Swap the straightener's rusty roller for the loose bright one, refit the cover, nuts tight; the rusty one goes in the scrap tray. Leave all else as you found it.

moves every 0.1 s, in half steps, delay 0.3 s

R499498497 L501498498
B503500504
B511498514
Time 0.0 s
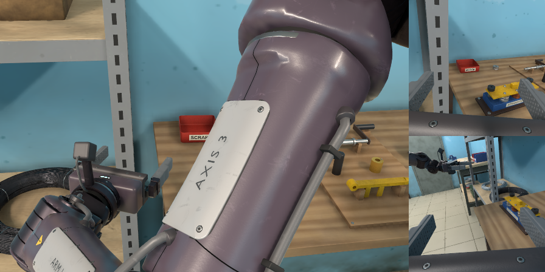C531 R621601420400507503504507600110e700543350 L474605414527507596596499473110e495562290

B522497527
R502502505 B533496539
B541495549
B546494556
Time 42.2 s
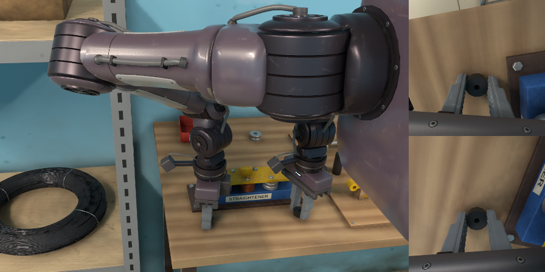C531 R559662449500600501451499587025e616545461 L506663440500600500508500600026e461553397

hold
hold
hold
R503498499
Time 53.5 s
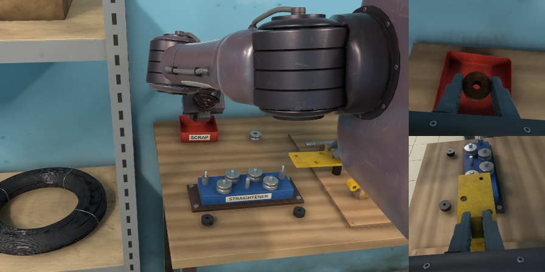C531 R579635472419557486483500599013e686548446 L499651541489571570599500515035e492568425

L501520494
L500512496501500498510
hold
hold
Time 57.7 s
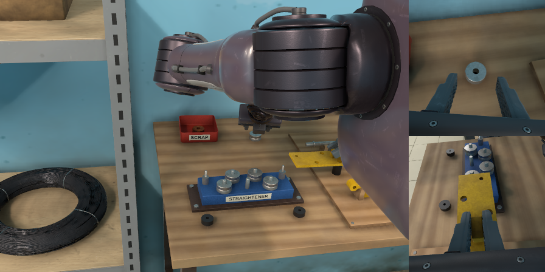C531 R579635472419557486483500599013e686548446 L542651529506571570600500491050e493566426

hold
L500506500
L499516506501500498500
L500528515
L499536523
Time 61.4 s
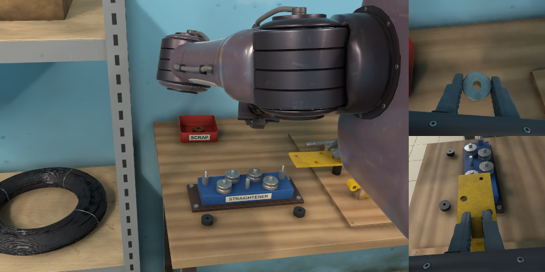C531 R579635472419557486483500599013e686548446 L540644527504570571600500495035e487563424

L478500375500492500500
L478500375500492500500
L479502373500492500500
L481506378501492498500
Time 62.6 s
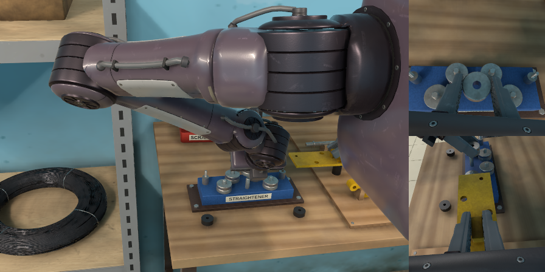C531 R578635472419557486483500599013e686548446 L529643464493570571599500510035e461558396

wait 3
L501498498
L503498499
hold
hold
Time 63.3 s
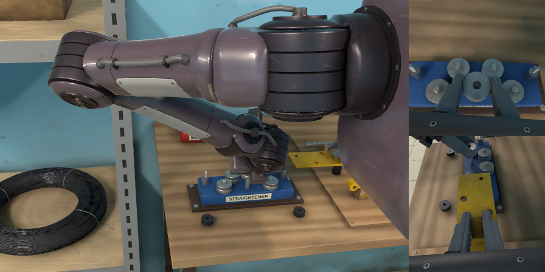C531 R578635472419557486483500599013e686548446 L529643463493570571599500510035e461558396

hold
L499510497
L499520497
L499530497e511504520
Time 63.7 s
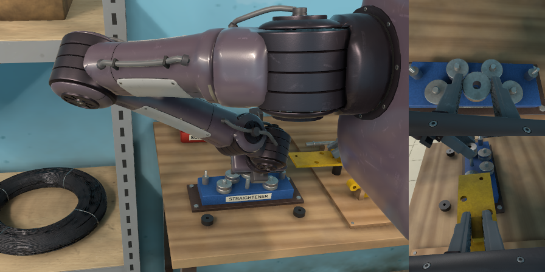C531 R578635472419557486483500599013e686548446 L530643463493570571599500510035e462558396

L499534497e513506521
L499530497500500500500e511508516
L500520496e509508510
L500510496
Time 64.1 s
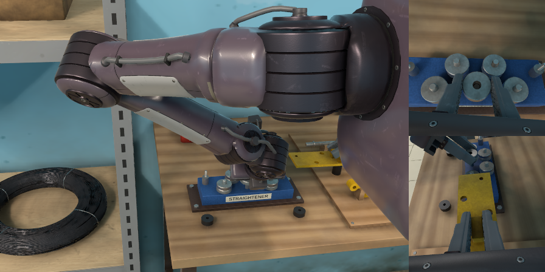C531 R578635472419557486483500599013e686548446 L530650464493570571599500510035e464559400

hold
hold
L499500497500500500510
L499500497500500500509
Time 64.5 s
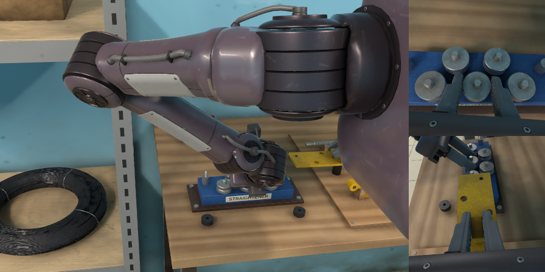C531 R579635472419557486483500599013e686548446 L530653463493571570599500510035e465560401

hold
hold
hold
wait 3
R499496497 L502496496
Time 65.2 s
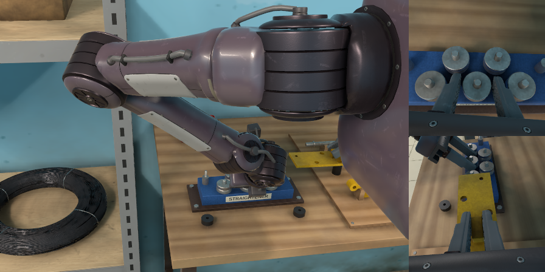C531 R579635472419557486483500599013e686548446 L529653463493571570599500510044e465560401

R489496495 L502492490
R475496493 L501484483e490502483
R451496492 L502472470e483504469
R427496488 L502462460
R406494485 L501462461e485492474
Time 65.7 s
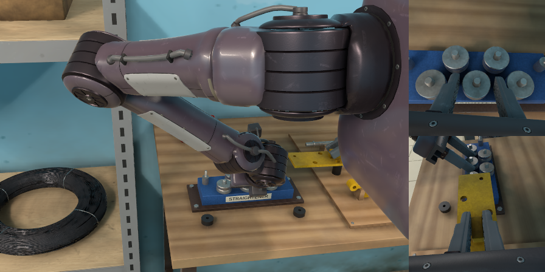C531 R576635472419557486483500599013e685549447 L530651462493571570599500510044e464560400

R393494486 L500470470e486496472
R388498486 L501480477e492506479
R391502485 L502488486e496508485
R399504487 Le498506490
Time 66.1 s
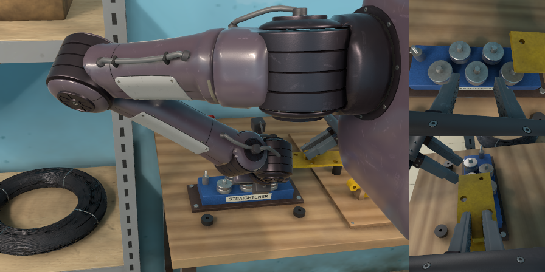C531 R556635469419557486483500599013e672552455 L530644455493571570599500510044e461559393

R411508485 L502498494
R433508488
R453506493
R473504497
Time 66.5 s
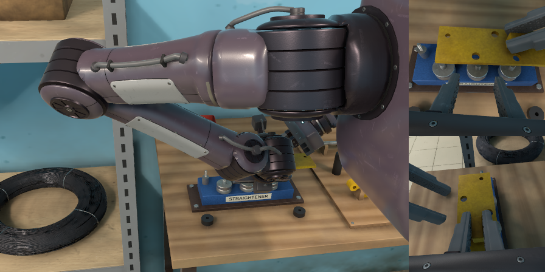C531 R533637466419557486483500599013e653558461 L530642453493571570599500510044e460559391

R486502496
R496498498
hold
hold
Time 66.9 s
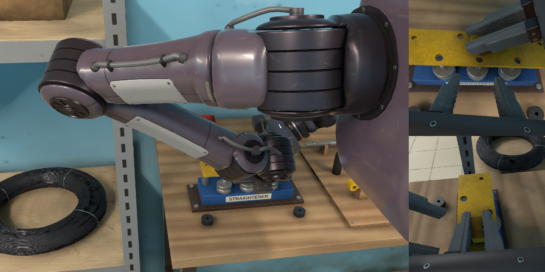C531 R525639465419557486483500599013e646561461 L530642453493571570599500510044e460559392

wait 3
R504496500
L504500495
R504496500
hold
L502498496
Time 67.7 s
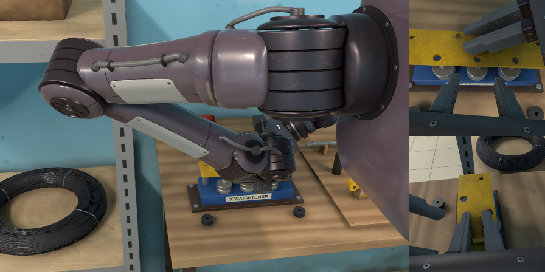C531 R525639466419557486483500599013e646561461 L530642453493571570599500510044e460559392

hold
R505502498501500498500
R504510500502500496500
R504516500
R503520497
R503518497
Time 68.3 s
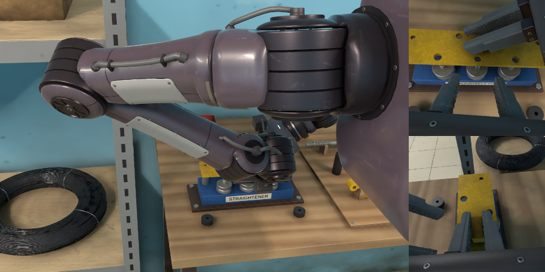C531 R525640466420559487483500599013e645561461 L531642453493571570599500510044e460559392

R503512497
hold
hold
hold
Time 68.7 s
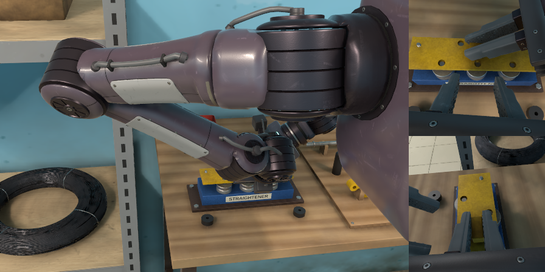C531 R525645466420559487483499599013e644563461 L530642453493571570599500510044e460559392

hold
R501498498500500500514
hold
hold
hold
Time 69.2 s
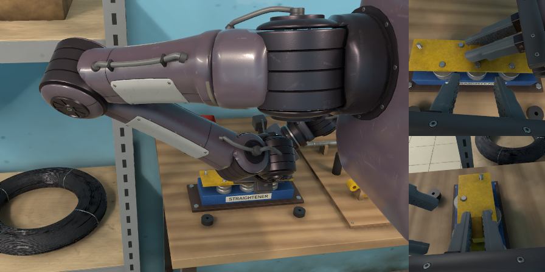C531 R525646466421559487483499599013e644563461 L530642453493571570599500510044e460559392

hold
hold
R504498500 L502500496
R509490500 L496500494496496494500
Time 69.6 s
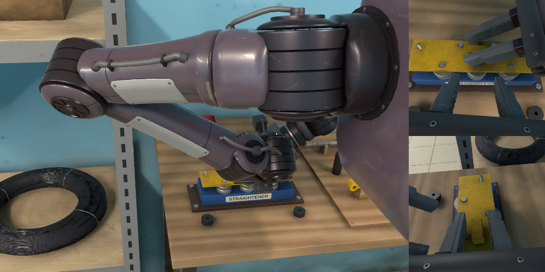C531 R525645466420559487483499599027e644563461 L531642453493571570599500510044e460559392

R516478498 L491500492492490488500
R528466495502500494500 L482502486489482484500
R542462488505498489518 L477502483485478480500
R556476472509494475500 L470502483481472474500
R567496457515492461500 L463504480479466473500
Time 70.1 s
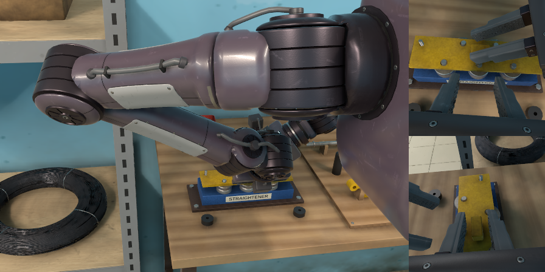C531 R527642466421560487483499599027e648560461 L529642452494574567599494516044e458561384

R572504449516490453500 L458504477476460474500
R575510448517488451500e469436511 L454506476473456473500
R571516452514488452500e450444509 L450508474467448470500e498494504
R564526458513488451500 L451510472464438471503e499488517
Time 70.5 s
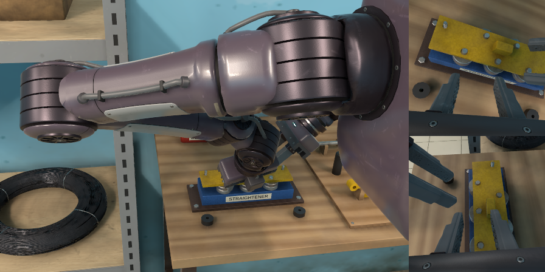C531 R540638459436577490478495598045e650547463 L522643448495584555590480539044e456562376

R552542470513486449500 L457522473459428474500
R540552483513486451500 L465534476458424477500
R526552491509490460500 L479540482461434483500
R515544496506492470500 L492536488469446491500
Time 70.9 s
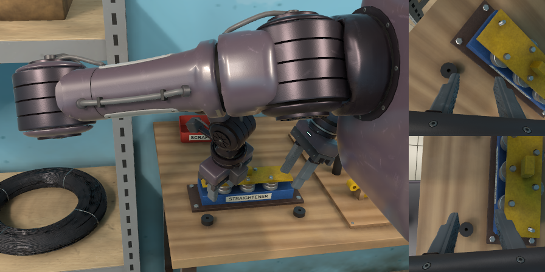C531 R554643450469595495467494594045e636538464 L511645443497595531559477577044e456560379

R508528497504494480500 L501526492480464496500
R506516496503496488500 L505514493489480500500
L504506495496490500500
R503500497
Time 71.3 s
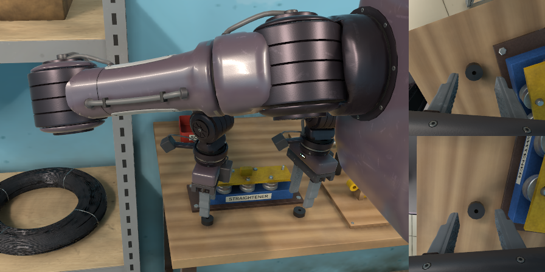C531 R559654449496600500459499591045e619541462 L506654440500600503515497599047e459564386

hold
hold
hold
hold
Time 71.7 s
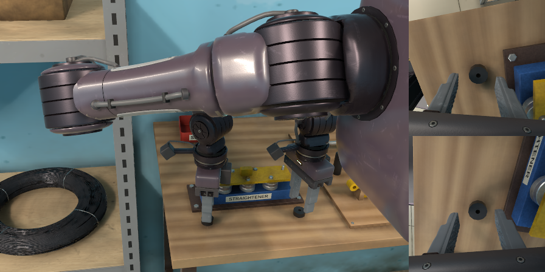C531 R559655448499600501458499591045e618541462 L507655439501600500509500600047e460565387

L502496501
hold
L502498501
hold
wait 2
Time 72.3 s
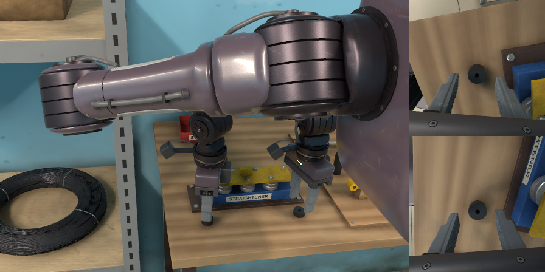C531 R559655448499600501458499591045e618541462 L506655440500600500509500600047e460564387

R503510499498500499500 L503508497499500502500
R503520499 L503518497
R502530501 L503526499
R502534501501500498460 L501530498500500500460
R503526499501500498460 L502526496500500500460
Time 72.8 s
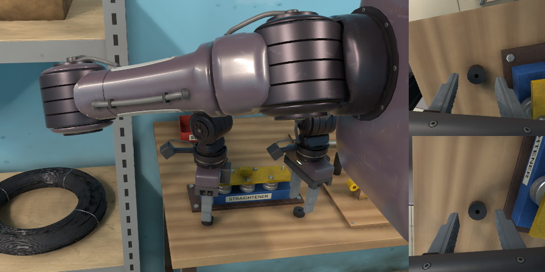C531 R559657448500600500458500591045e617543462 L507657439500600500509500600047e460566388

R502514496500500500460 L503514499500500500460
R503506499 L503504499
hold
R503498499500500500470 L503498499502500501461
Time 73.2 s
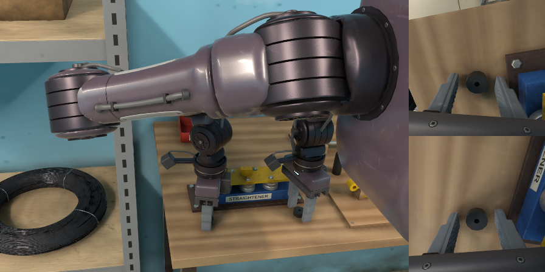C531 R559663449501600500458501591045e615547461 L506663439500600499509501600047e461568388

hold
L501498498
hold
hold
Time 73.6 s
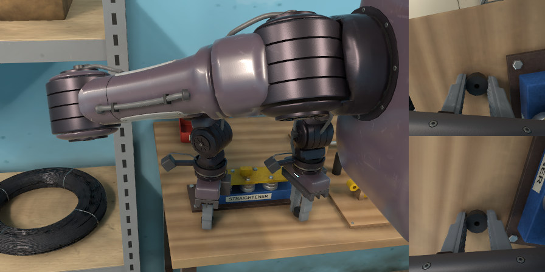C531 R559664449501600500458501591025e615547461 L507663440500600500509500600026e461568388

hold
hold
R503492499 L503488499
R503484499500498500500 L503474499500492500500
R503470497500490500500 L503458499500464500500e496482505
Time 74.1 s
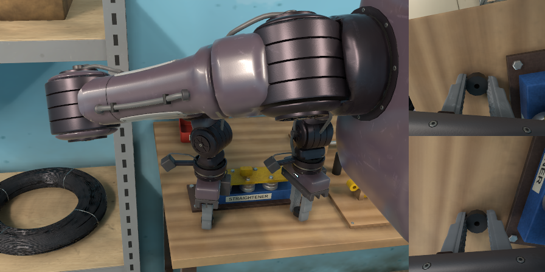C531 R559663449501600500458501591025e615547461 L507663439500600500509500600026e461568388

R503458497500482500500 L501448498500436500500e493466510
R501444498500470500500 L501444498499420502500e491452516
R499436502500460500500 L502442501500414500500e493446517
R500440511500456500500 L502450510500410500500e499446523
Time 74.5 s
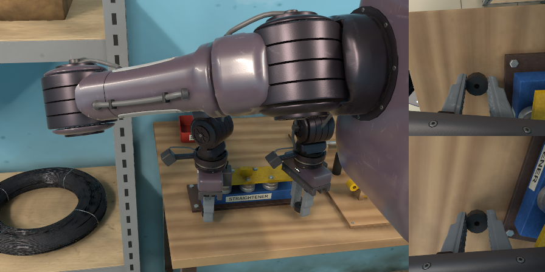C531 R559658449501600500452501588025e616542461 L507655440500600500483500599026e460563388

R497450523499454502500 L502460520498408499500e504452530
R490468539499452502500 L501472533500408500500e510470533
R488484554500452500500 L501484542500410500500e514482534
R484494561500454500500 L497494551500410500500e518492538
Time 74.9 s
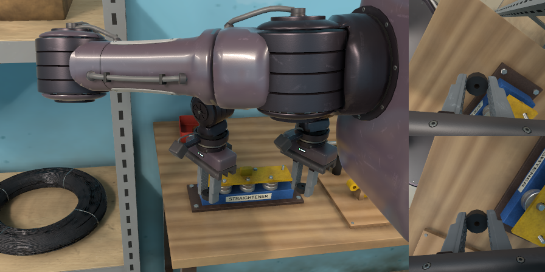C531 R558645451500600500426500567025e617530461 L506644442500600500425500566026e459552392

R482500562500458500500 L497498557500410500500e523500543
R485502555502464501500 L499502556500412500500e524506541
R491500542502472501500 L500500555502416501500
R494500530500478500500 L501500544502430501500
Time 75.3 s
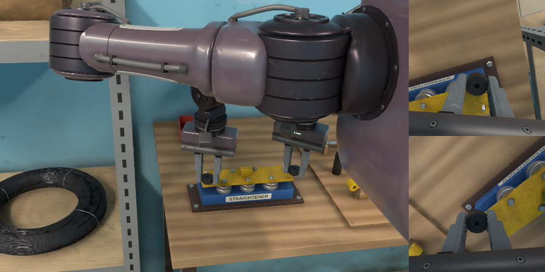C531 R555643464501600499407501538025e614527459 L506643453500600499400500503026e462549400

R495500522500482500500 L502500531502448501500
R496500514502488501500 L502500520502466501500
R500500509502494501500 L502498512500478500500
L503498503500490500500
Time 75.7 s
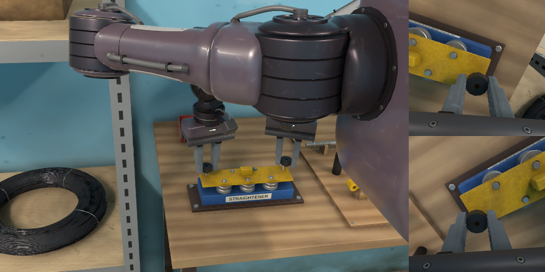C531 R552644472501600500402501520025e610527458 L505643464500600500412500452026e466551406

hold
hold
hold
L501498498
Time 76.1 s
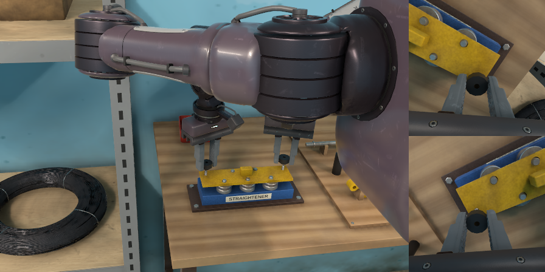C531 R552644474500600500402500517025e610527457 L505643465500600500417500444026e467552407

L501500498
R502506496497500501500 L501506498
R502514496 L501514498500498500500
R503516497 L501516498
R503514499 L503512499
L503506499
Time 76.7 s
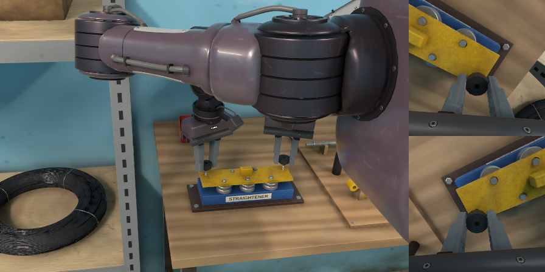C531 R552645473500600499402500517025e610529458 L505645465500600500417500444026e467553407

hold
hold
hold
R501500498500544500500 L501502498500546500500
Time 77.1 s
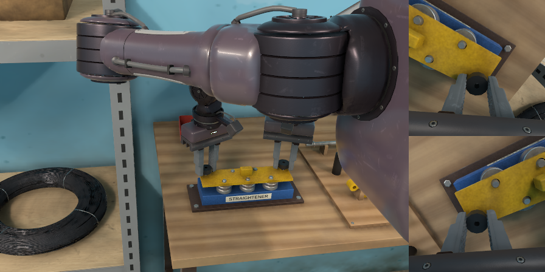C531 R552647473500600499402500517025e609530458 L505647465500600500418500443026e467554407

R501500498500590500500 L501502498500590500500e506486511
R501500498500606500500 L501502498500606500500
R501500498500610500500 L501502498500610500500
R503500497500610500500 L501502498500610500500
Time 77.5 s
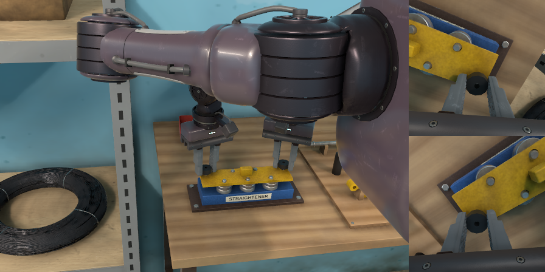C531 R552647473500600499413500548025e611533459 L505647465500600500404500473026e468552408

R503500497500610500500 L501502498500612500500e505480509
R503500497499608497500 L499500497500612500500
R503500497498608499500 L499500497500610500500
R503500497498610499500 L499500497500610500500e509480515
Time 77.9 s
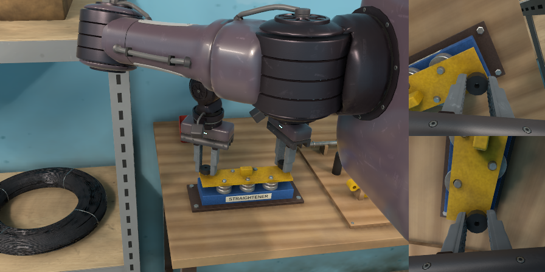C531 R552647473499600500477500597025e616540461 L505647465500600500415500553026e468548409

R503500497498610499500 L498500499500610500500
R502500496498610499500 L498500499500610500500
R502500496498610499500 L498500499500610500500
R502500496498610499500e503526497 L498500499502612501500e511478514
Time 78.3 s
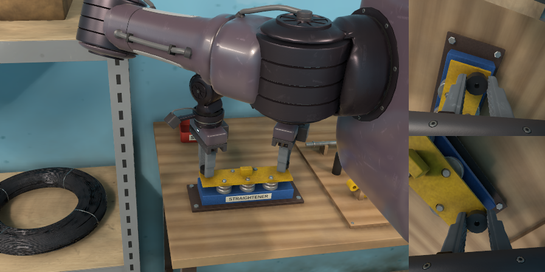C531 R552648473500600500557500582025e619548462 L505647465500600500482500598026e469544410

R502500496498608499500e499512497 L498500499502612501500
R502500496498608499500e499508497 L498500499500610500500
R502500496498610499500e496506498 L500500500502610501500
R502500496498610499500e494506498 L499500502502612501500e511494509
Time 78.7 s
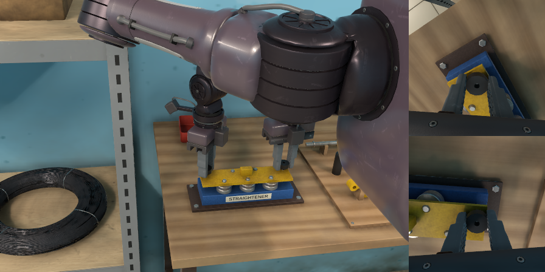C531 R552648474500600500599500513025e620553462 L505647465500600500561500579026e470539412

R502500496498608499500e496500498 L499500502500612500500
R502500496498608499500e494502499 L499500502502610501500e502502505
R500500496498610499500e494502498 L500500500502610501500
R500500496498610499500e496500498 L501500498500610500500e500504504
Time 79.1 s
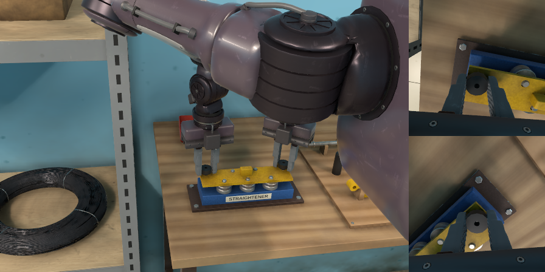C531 R552648474500600500576500436025e620553462 L505647465500600499600500508026e472536413

R500500496498608499500e494502498 L501500498500610500500e501508503
R502500496498608499500e494500499 L500500500500610500500e500506504
R502500496497610501500e498504499 L500500500500610500500
R502500496497610501500e496502498 L500500500500610500500e504502502
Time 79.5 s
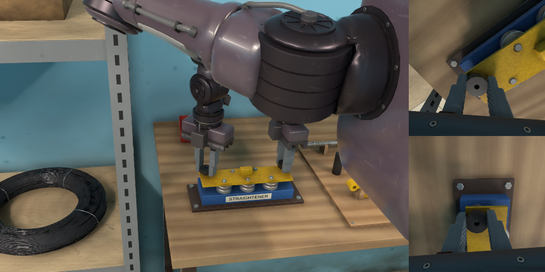C531 R552648473500600500504500400025e620554461 L505647465500600500573500432025e472536413

R501500498498604499515 L500500500500604500515
R501500498497576501500e498504499 L498500499500576500500
R501500498499542502500e493492501 L498500499500544500500
R501500498500518500500 L500500500500518500500
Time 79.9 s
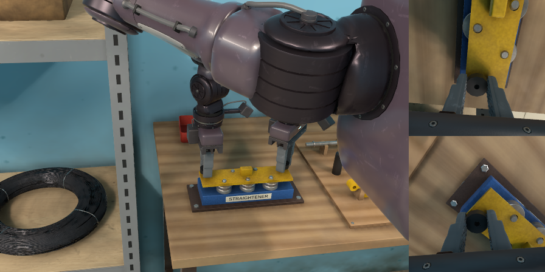C531 R552648473501600500430501429025e620554461 L505647465500600500500500400025e472536413

hold
R503498499
L503496497500500500500
L503496497
